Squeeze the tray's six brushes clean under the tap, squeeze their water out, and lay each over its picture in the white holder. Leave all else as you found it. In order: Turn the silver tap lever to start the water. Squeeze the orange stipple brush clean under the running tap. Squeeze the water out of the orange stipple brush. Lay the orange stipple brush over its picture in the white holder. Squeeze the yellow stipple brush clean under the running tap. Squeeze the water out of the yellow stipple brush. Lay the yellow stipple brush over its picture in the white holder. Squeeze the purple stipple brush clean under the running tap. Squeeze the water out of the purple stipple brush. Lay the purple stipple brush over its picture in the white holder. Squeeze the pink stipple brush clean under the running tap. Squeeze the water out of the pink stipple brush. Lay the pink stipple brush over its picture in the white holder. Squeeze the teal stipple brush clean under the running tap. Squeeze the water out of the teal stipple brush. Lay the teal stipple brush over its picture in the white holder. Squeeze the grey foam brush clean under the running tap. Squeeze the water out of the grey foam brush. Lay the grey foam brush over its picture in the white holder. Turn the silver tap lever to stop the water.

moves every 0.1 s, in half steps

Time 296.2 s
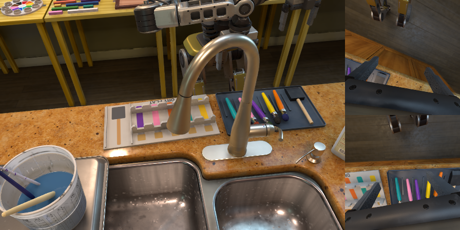C545 R547648459500600500596500528110e476604463 L610637501500600500596500528110e669592541

hold
B500500498
B500500493
B500500486
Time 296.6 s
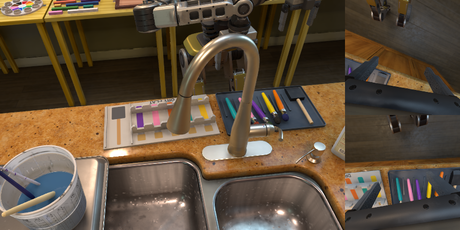C545 R546648459500600500596500527110e475604463 L609637500500600500596500527110e669592540

B500500479
B500500472
R498500500 B500500465
B500500458
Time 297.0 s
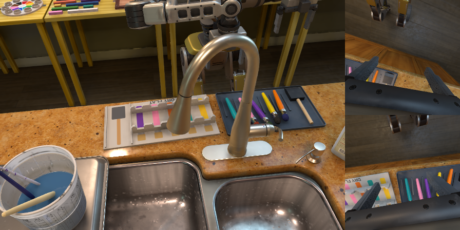C545 R537648459500600500598500518110e468604470 L603637495500600500598500518110e667592530

L498500498 B500500452
B500500446
B500500441
B500500436
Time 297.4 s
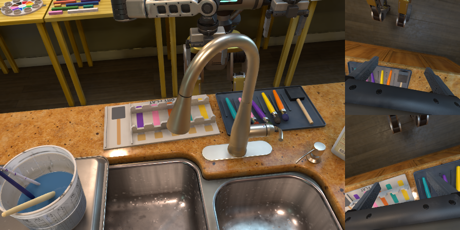C545 R520648462500600500600500501110e454604483 L591637486500600500600500501110e660592511

B500500432
R498500500 B500500428
B500500424
B500500421
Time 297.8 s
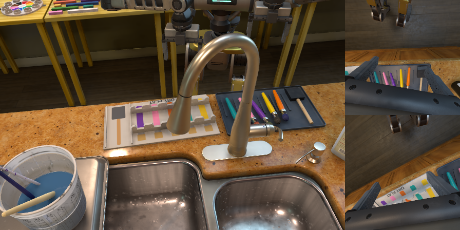C545 R499648471500600500598500479110e440604505 L574637478500600500598500479110e647592488

B500500419
B500500417
B500500416
B500500415
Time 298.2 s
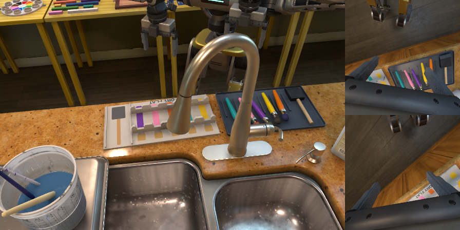C545 R478648486500600500590500456110e430604534 L553637474500600500590500456110e627592466

B500500415
B500500416
B500500417
B500500419
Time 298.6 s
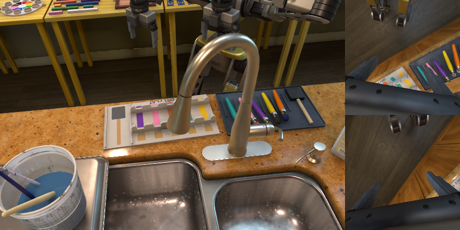C545 R462648505500600500576500435110e427604564 L531637475500600500576500435110e600592449

B500500421
B500500424
B500500428
B500500432
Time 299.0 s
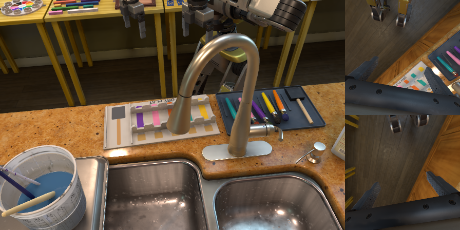C545 R452648526500600500559500419110e431604592 L513637481500600500559500419110e573592439

B500500437
B500500442
B500500447
B500500453
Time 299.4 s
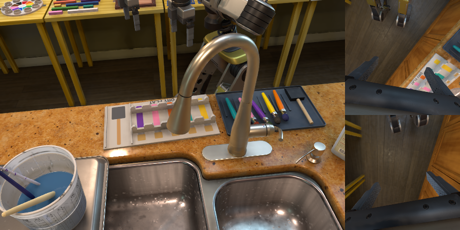C545 R448648543500600500544500410110e439604612 L500637488500600500544500410110e552592437

R500500498 B500500459
B500500466
B500500472
B500500479
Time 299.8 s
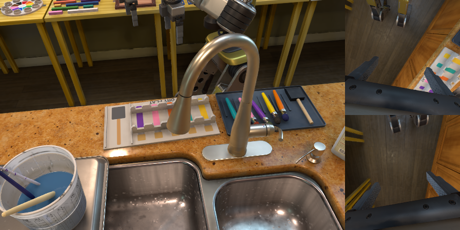C545 R447648552500600500535500406110e445604623 L493637493500600500536500407110e538592437

L502500500 B500500486
R502500498 L502500498 B500500494
B506500499
B519500500
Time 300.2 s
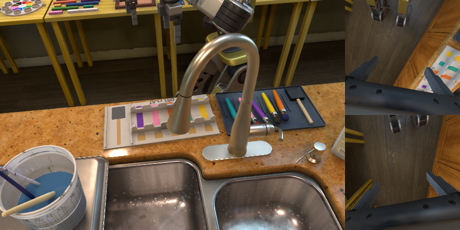C545 R446648553500600500534500406110e446604625 L491636493500600500534500406110e535592437

B535500500
B547500500
B551500500
B546500500
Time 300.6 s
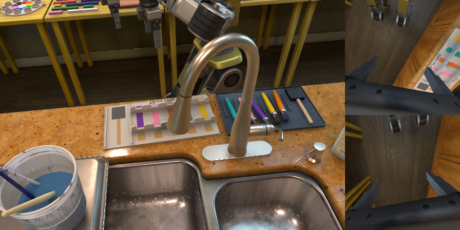C545 R426648546500600500534500406110e429604619 L472637487500600500534500406110e518592431

B534500500
B517500500
B504500503
B500500510
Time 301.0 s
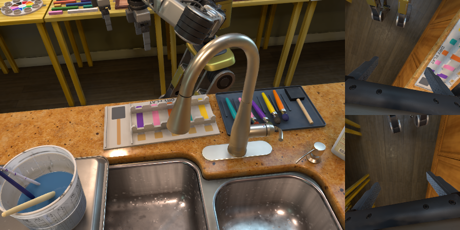C545 R420648544500600500534500406110e420604615 L466637484500600500535500406110e509592427

B504500518
B508500527
B511500536
R500500498 L502500500 B513501544
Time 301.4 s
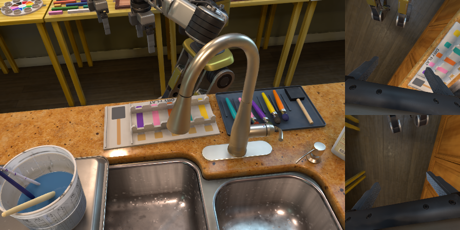C545 R418648533500600500543500410110e413604606 L469637478500600500543500410110e516592426

B516501551
B518501557
B519501563
B521501569
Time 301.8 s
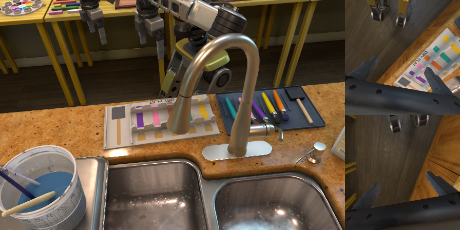C545 R416648512500600500558500419110e398604584 L476637467500600500558500419110e531593424

L502500498 B522501574
R500500498 B523502577
B524502580
B524502582
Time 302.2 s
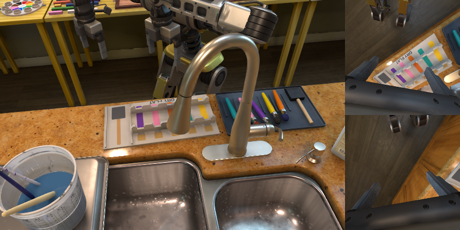C545 R418648483500600500576500434110e385604550 L488637454500600500576500435110e551593425

B524502583
B524502582
B524502581
B524501579
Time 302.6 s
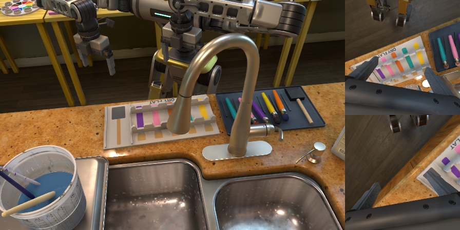C545 R429648455500600500589500455110e380604512 L503637444500600500589500455110e571593431

B523501576
B522501572
B520502568
B518502562
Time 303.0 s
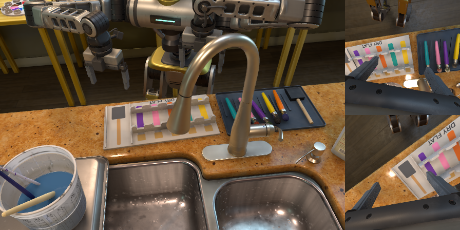C545 R443648434500600500597500475110e383604478 L518637438500600500597500475110e588593441

B516501556
B514500549
R498500502 B512500541
B510500533
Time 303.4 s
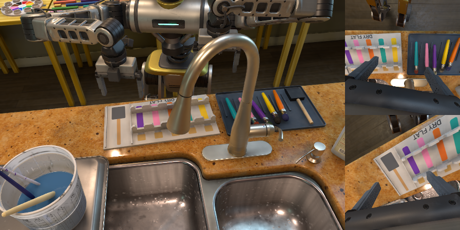C545 R454648422500600500599500489110e389604455 L528637436500600500599500489110e597593450

L498500500 B508500525
B505500516
R498500500 B502500507
hold
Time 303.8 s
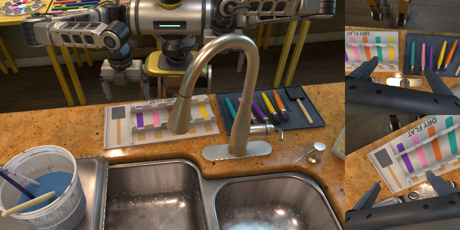C545 R458648418500600500600500493110e392604447 L531637436500600500600500493110e600593453

hold
hold
hold
R512504486499514492460 L513500492
R524510470496528482460 L528498482
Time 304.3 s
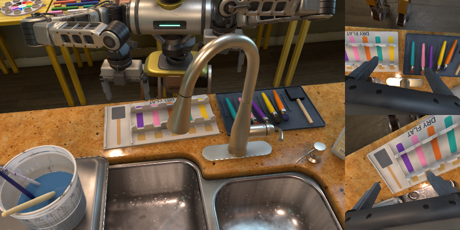C545 R458648418502600500599498489098e392604447 L532637436500600500600500493110e601593453

R534516455495542476460 L546496470
R541518446496550470460 L559496460
R545518443498552468500 L567496455
R545516443499552466500 L570496452498500500500
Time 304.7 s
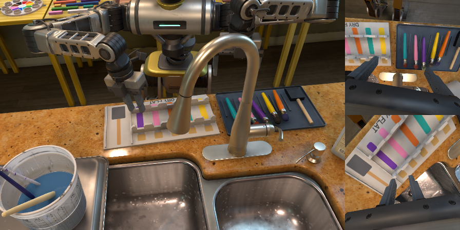C545 R467652407521597493587478456030e393609446 L543636428500600500600500493110e607599458

R545516442501552464500 L568494448494500501500
R545516442503552463500 L565494443488500500460
R543516442505550463500 L558496434480502501460
R543516444509548462500e507526493 L551498429474502502460e515512522
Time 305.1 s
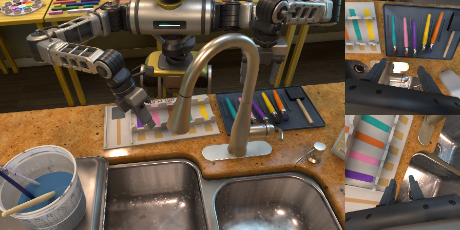C545 R476656394542589484556460427030e394615444 L558635415499600492600500492070e611604463

R539520446513546460500 L540496426466502503470
R535524449514544458500 L530496425460502503500
R526532452518542457500 L521496429460502503500
R518538455520540457500 L515496435462502503500
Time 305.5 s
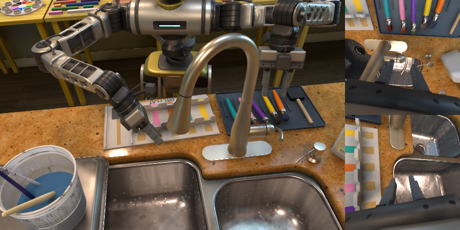C545 R484661383561576476516459410030e395624442 L565634400496594466600500490040e614607467

R512544458522538457500 L513496444464502503500
R507546463521536459500 L512496452468502504500
R506538471516528468500 L509496462476502503500
R503526479511520478500 L505498475484500502500
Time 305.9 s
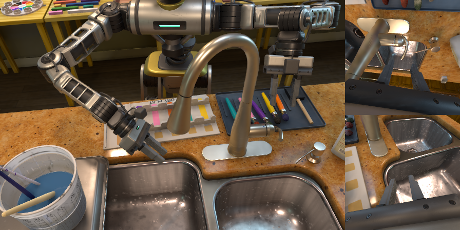C545 R486670375574560469482474405030e395636444 L567633389494584446599500489040e616611470

R503512490506510487500 L502500488492500501500
hold
R500500500
hold
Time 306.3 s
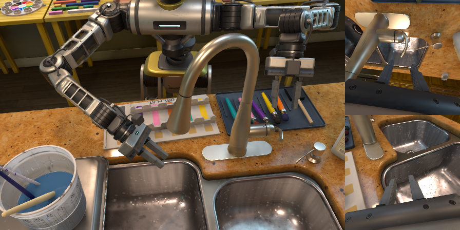C545 R486672374576557468476478405030e396638444 L568633387493582443599500489040e617611470

L500504498
L498526482
L495550462
L494566452
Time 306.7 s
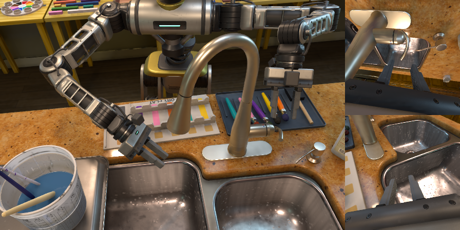C545 R486672374576557468476478405030e396638444 L567641382493582443599500489040e616612468

L493568450e488500473
L495556460
L496540472
L498522486
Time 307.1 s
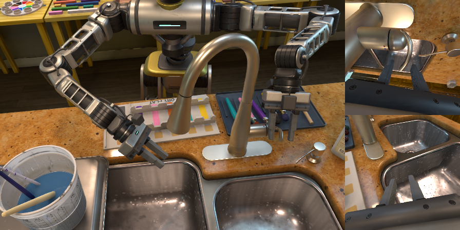C545 R486672374575557468476478405030e396638444 L566652375493582443599500489040e614612463

hold
L500500500
L500500502500500500460
hold
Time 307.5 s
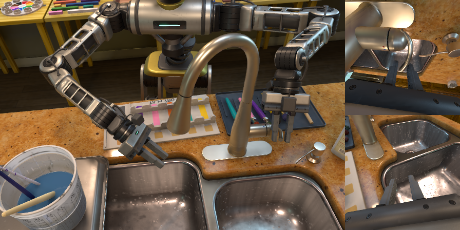C545 R486672374576557468476478405030e396638444 L566652374493582443599500489015e613613463

hold
L498500500500498500500
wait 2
L499494504
L499488506
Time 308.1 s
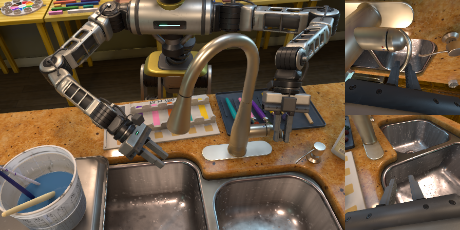C545 R486672374576557468476478405030e396638444 L566652374493582443599499487015e614613463

L497482510
L498480512
L498480514
L498482514
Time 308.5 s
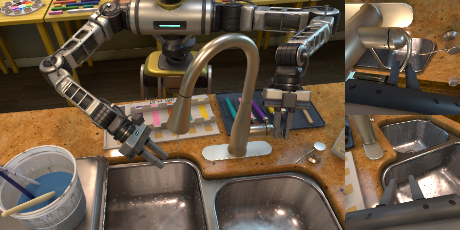C545 R486672374576557468476478405030e396638444 L566649376492581442599500486015e614612464

L498486512
hold
hold
hold
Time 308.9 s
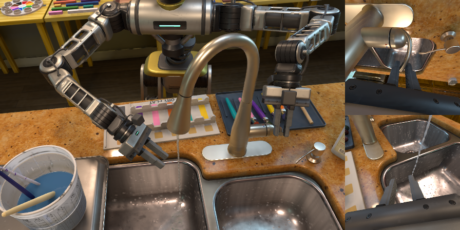C545 R487672374575557468476478405030e396638444 L566648376493581442599499487015e614612465

L499492508
L497492510
hold
L499494508
